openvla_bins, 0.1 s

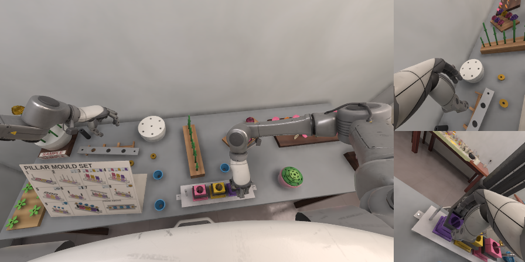R 174 225 676, -2 59 81, 11 81 -58, 45, tips 13 19 134, 26 80 136, 7 81 135, -11 47 60. L -381 -11 690, -1 56 83, -56 68 -47, 57, tips 13 -14 134, 26 -88 135, 7 -87 135, -11 -43 71. Base. Head -6 55. Camera 785, 0 -57 -82

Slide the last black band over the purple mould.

128 132 134 128 128 128 75 128 128 128 128 128 128 128 128 128 128 128 128 128 128 128 128 128 128 142 128 128 128 128 128 128 128 128 128 128 128 128 128 128 128 128 128
